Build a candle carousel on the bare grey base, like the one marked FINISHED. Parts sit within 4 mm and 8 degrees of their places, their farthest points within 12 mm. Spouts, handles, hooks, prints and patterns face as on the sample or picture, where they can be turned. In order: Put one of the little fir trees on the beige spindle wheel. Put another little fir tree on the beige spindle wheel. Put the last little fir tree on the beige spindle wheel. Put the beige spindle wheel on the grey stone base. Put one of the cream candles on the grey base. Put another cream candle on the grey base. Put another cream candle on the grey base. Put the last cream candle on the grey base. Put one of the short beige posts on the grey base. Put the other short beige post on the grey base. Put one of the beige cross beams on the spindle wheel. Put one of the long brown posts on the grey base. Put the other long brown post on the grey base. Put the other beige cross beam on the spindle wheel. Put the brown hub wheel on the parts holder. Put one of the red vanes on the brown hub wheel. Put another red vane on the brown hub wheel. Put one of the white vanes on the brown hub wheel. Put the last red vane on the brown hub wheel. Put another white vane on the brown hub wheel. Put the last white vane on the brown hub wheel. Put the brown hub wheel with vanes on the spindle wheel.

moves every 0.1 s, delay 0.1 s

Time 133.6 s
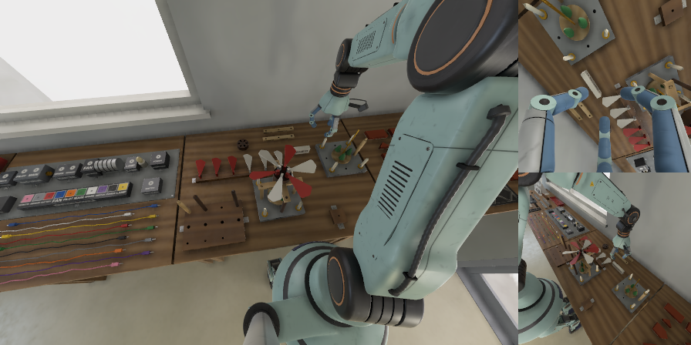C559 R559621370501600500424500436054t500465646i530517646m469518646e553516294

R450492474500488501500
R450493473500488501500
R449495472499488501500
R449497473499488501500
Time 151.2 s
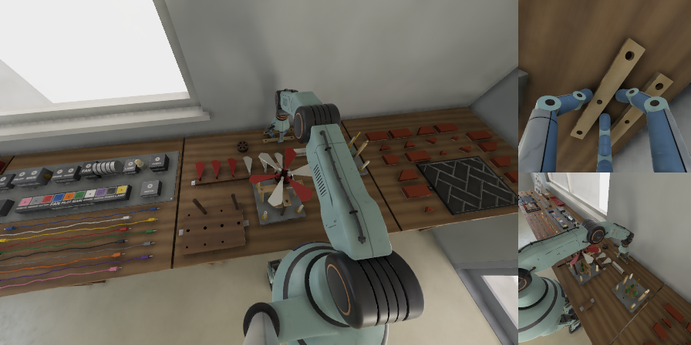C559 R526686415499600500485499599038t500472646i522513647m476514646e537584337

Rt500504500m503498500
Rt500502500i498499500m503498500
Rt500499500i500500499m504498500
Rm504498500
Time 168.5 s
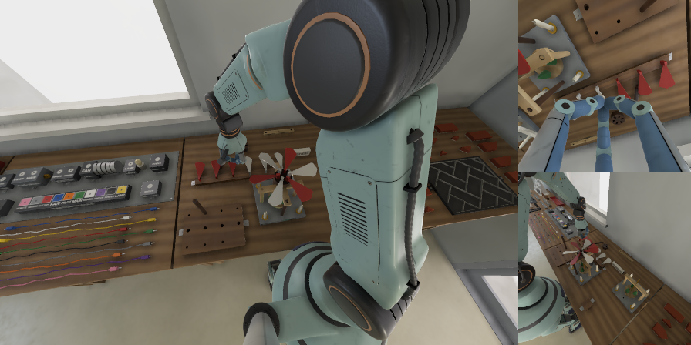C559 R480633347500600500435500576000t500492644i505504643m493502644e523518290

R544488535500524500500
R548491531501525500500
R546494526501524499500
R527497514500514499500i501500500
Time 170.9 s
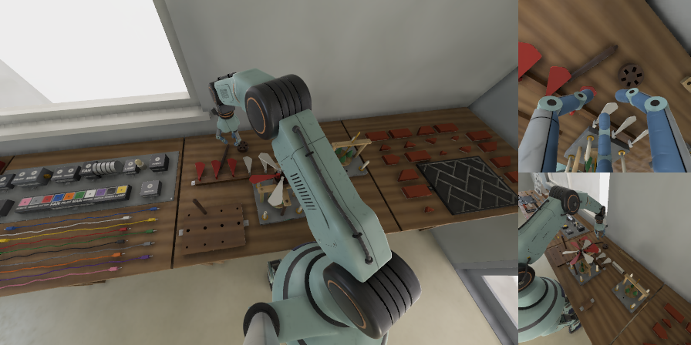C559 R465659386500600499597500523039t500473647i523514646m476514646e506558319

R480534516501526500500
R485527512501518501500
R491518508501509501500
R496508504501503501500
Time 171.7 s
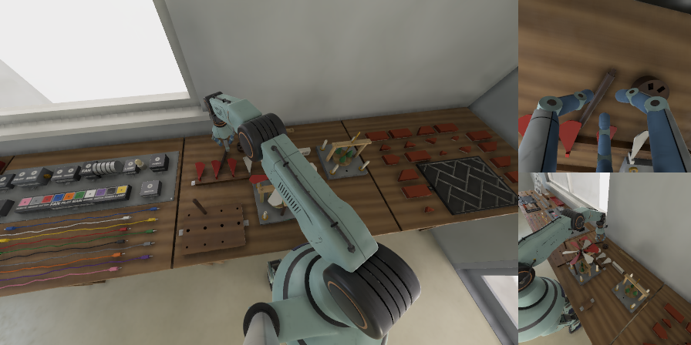C559 R456675393500600500598500481039t500473647i523514646m476514646e500583324

R500509500501499500500
R500512500
R500512500
R500512500
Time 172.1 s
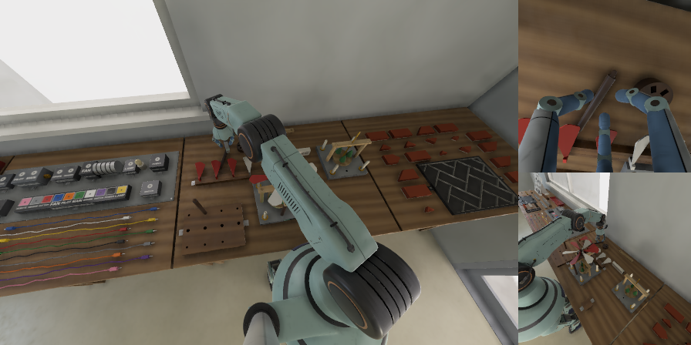C559 R456679393500600501598500482039t500473647i523514646m476514646e500586324

R500512500
R501513500
R501512500
R500507501
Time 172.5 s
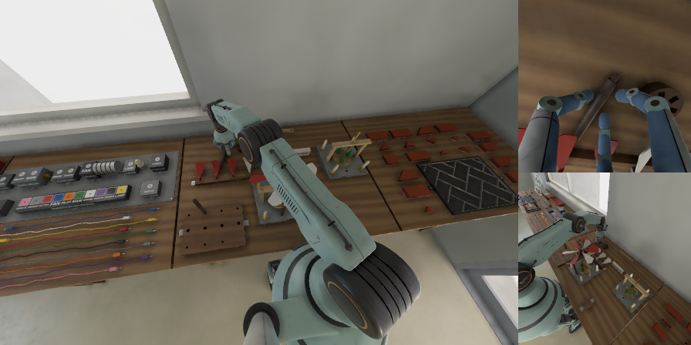C559 R456685393500600501598500482039t500473647i523514646m476514646e500590324

hold
hold
hold
Rt500505500i496498500m504498500
hold
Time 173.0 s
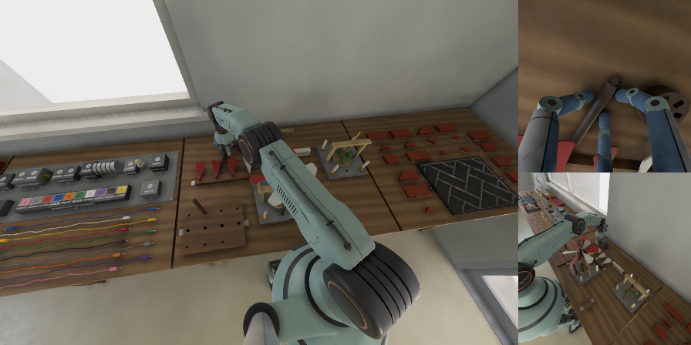C559 R456686393500600501598500482039t500473647i523514646m476514646e500590324

Rt500505500i496498500m504498500
Rt500505500i496498500m504498500
Rt500505500i496498500m504498500
Rt500505500i496498500m504498500
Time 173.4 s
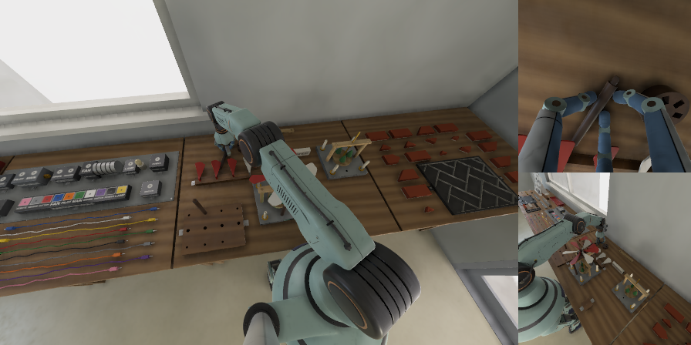C559 R456686393500600501598500482027t500479647i519511646m481511647e500590324

Rt500503500i496497500m504497500
Rt500499500i496497500m504497500
Ri496497500m505497500
Rt500500499i495496499m505496499
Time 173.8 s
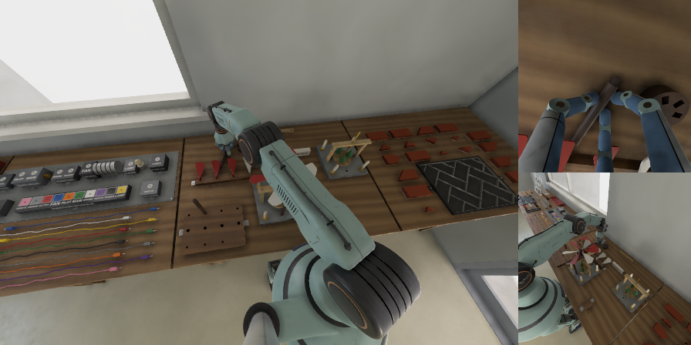C559 R456686393500600501598500482022t500481647i515510647m484510647e500590324

Ri500499499m505496499
Rm505496499
Rm505497500
Ri501500500m505496499
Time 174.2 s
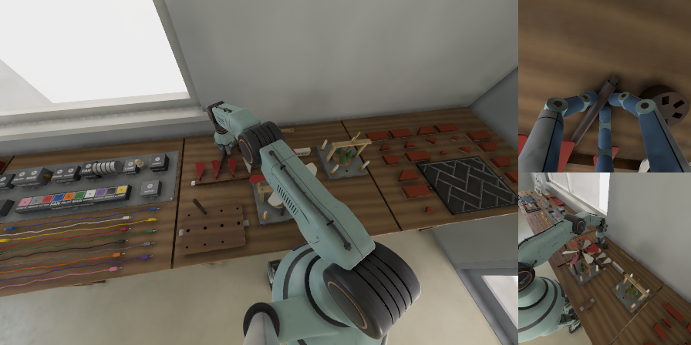C559 R456686393500600501598500482018t500479647i513508646m489507647e500590324

Rm505496499
Rm506495499
Rm502497498
Rt500506498i496497498m506495496
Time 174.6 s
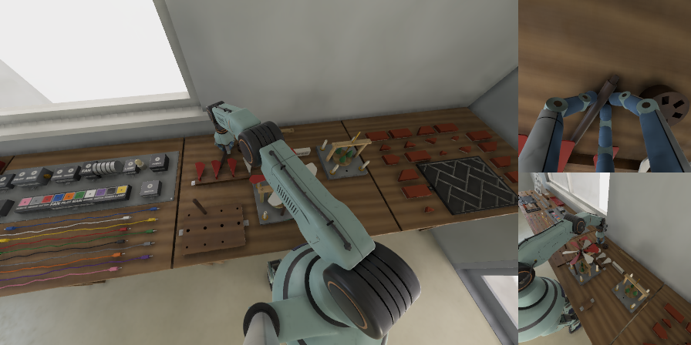C559 R456686393500600501598500482016t500478647i514508646m493507648e500590324

Rt500508497i494496497m507494495
Rm506494496
Rm505494496
hold
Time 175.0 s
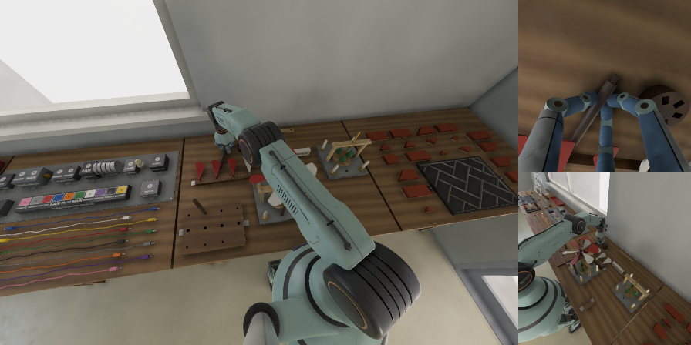C559 R456686393500600501598500482011t500479647i510506644m495506646e500590324

hold
hold
R503498500
R507496501
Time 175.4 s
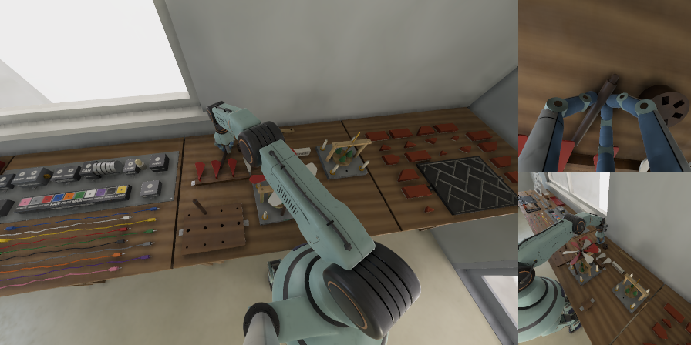C559 R456686393500600501598500482011t500479647i510506644m496506646e500590324

R509495501
R509493501
R506488500
R503483500
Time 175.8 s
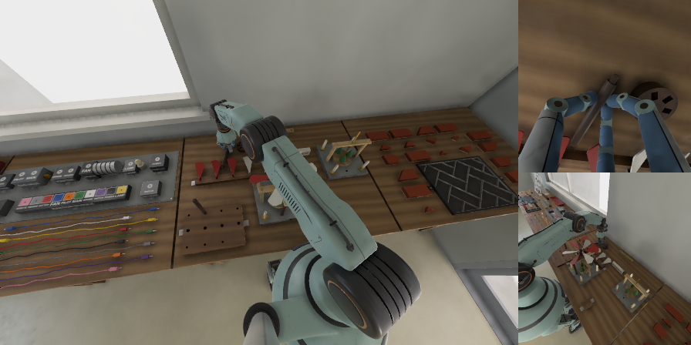C559 R460683394500600501598500482011t500479647i510506644m496506646e502584325

R501480500
R500477500
R500474499499500500500
R500470498
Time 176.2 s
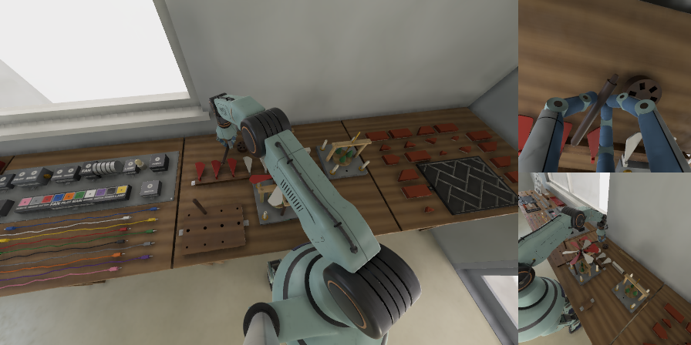C559 R460674394500600501598500482011t500479647i510506644m496506646e503577324

R500465498
R500461497
R500461498
R500465498
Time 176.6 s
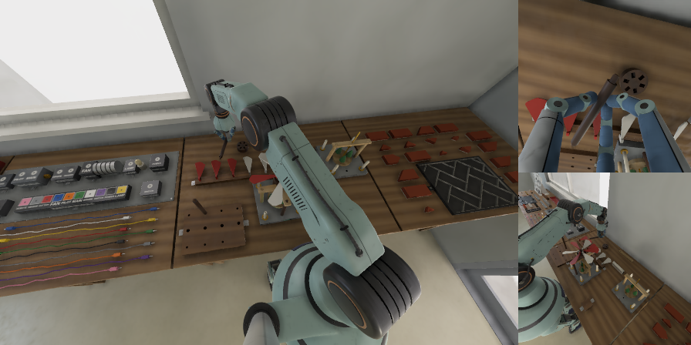C559 R460660393500600500598500482011t500479647i510506644m496506646e504569322

R499474498
R499483499
R500493499
R500498500
